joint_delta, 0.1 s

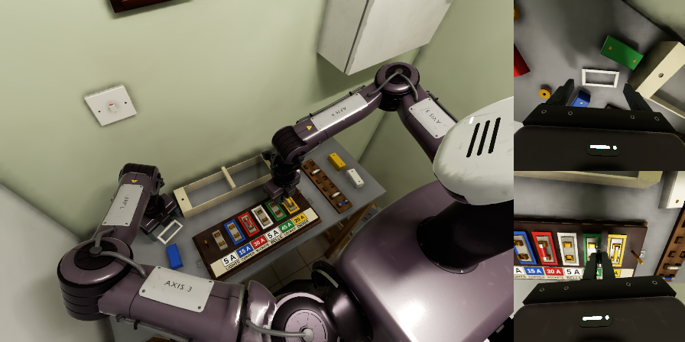R joints 98 12 -111 101 -70 4 -9, 413 -1 944, 0 0 -100, 13 -99 0, 9. L joints 100 49 -126 80 -63 11 -37, 530 363 907, -1 0 -100, 38 -93 0, 94. Torso joints 791. Base. Camera 83 298 1734, 48 -30 -82, -51 -86 2

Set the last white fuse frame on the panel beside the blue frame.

R487478507489498491570491 L495499500499506496501500 B500500500
